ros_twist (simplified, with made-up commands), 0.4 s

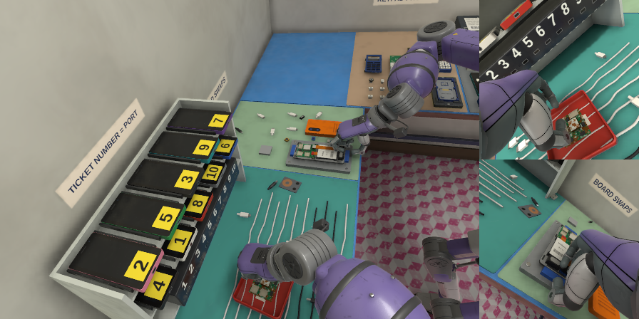R 449 -182 25, 7 0 -100, 100 -2 7, 9, tips 18 29 106, 18 63 104, 6 43 74, -10 40 65. L 618 244 63, 0 0 -100, -98 22 0, 12, tips 18 -28 107, 18 -66 108, 6 -44 74, -10 -40 66. Base. Camera 500 504 719, 28 -64 -71, -96 -25 -15

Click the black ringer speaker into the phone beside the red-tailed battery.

right_twist: {linear: {x: 0.000, y: -0.002, z: 0.033}, angular: {x: 0.00, y: 0.00, z: 0.00}}
right_gripper: {position: 0.006}
right_thumb: {thumb_x: 0.000, thumb_y: 0.009, thumb_z: -0.003}
right_index: {index_x: 0.002, index_y: -0.009, index_z: -0.005}
right_middle: {middle_x: 0.000, middle_y: 0.000, middle_z: -0.003}
right_ring: {ring_x: 0.000, ring_y: 0.001, ring_z: -0.001}
left_twist: {linear: {x: 0.000, y: 0.000, z: 0.000}, angular: {x: 0.00, y: 0.00, z: 0.00}}
left_gripper: {position: 0.012}
left_thumb: {thumb_x: 0.000, thumb_y: 0.000, thumb_z: 0.000}
left_index: {index_x: 0.000, index_y: 0.000, index_z: 0.000}
left_middle: {middle_x: 0.000, middle_y: 0.000, middle_z: 0.000}
left_ring: {ring_x: 0.000, ring_y: 0.000, ring_z: 0.000}
cmd_vel: {linear: {x: 0.000, y: 0.000}, angular: {z: 0.000}}
